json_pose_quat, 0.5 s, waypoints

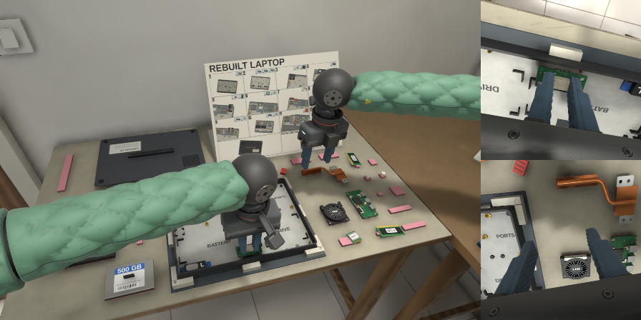R 810 -95 106, 0 0 -100, 13 -99 0, 57. L 638 136 57, 0 0 -100, 1 100 0, 17. Camera 286 254 635, 72 -20 -66, -26 -97 1
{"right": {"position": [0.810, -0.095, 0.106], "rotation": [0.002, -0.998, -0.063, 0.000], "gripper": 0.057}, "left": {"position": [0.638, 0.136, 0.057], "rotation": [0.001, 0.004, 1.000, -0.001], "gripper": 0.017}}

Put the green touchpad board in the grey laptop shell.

{"right": {"position": [0.810, -0.094, 0.106]}, "left": {"position": [0.639, 0.137, 0.049], "gripper": 0.009}}
